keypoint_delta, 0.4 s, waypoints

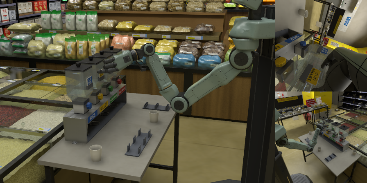R -187 461 1757, -90 33 28, -30 0 -95, 46, tips 20 11 148, 19 100 150, 8 53 88, -14 49 79. Base. Camera 1512, 0 32 95, 100 1 0

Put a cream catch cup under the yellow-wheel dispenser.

R524491492501501501501501502t500500500i500500500m500500500r500500500 B500500500
